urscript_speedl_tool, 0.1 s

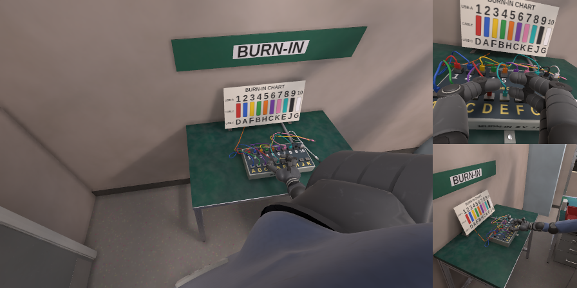R 324 850 609, -8 30 95, 99 -8 11, 13, tips 0 -19 158, 15 17 160, -15 17 160. Base. Head -35 50. Camera 954, 0 77 64, 100 0 0

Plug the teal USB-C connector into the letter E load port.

speedl(in_tool([0.005, -0.003, -0.008, 0.00, 0.00, 0.00]), a=5)
rq_move(232)
set_thumb([0.000, 0.000, 0.000])
set_index([0.000, 0.000, 0.000])
set_middle([0.000, 0.000, 0.000])
set_base([0.000, 0.000, 0.00])
set_head([0.00, 0.00])
